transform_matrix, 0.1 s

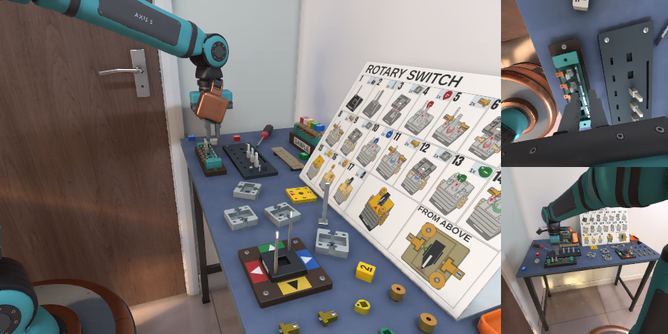R 537 314 860, 0 0 -100, 99 12 0, 15. Camera 487 -517 1119, 17 90 -40, 98 -19 0
matrix: -0.123 0.992 0.002 0.537 0.992 0.123 -0.002 0.314 -0.002 0.002 -1.000 0.860; gripper: 0.015

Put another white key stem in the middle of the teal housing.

matrix: -0.123 0.992 0.002 0.590 0.992 0.123 -0.003 0.299 -0.003 0.002 -1.000 0.859
